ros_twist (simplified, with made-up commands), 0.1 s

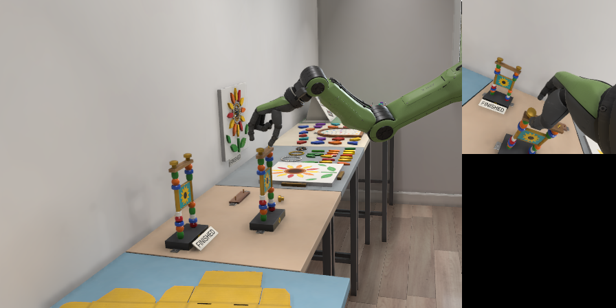R 602 -565 273, 24 -15 -96, 37 -90 23, 28, tips 15 17 125, 15 77 126, 6 44 74, -10 41 66. Base. Camera 1554 459 554, -62 -76 -22, -77 64 -6

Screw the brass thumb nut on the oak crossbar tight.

twist: {linear: {x: -0.005, y: 0.004, z: 0.015}, angular: {x: -0.47, y: 0.12, z: 0.48}}
gripper: {position: 0.022}
thumb: {thumb_x: 0.000, thumb_y: -0.026, thumb_z: 0.000}
index: {index_x: -0.010, index_y: -0.031, index_z: 0.000}
middle: {middle_x: 0.000, middle_y: 0.000, middle_z: 0.000}
ring: {ring_x: 0.000, ring_y: 0.000, ring_z: 0.000}
cmd_vel: {linear: {x: 0.000, y: 0.000}, angular: {z: 0.00}}
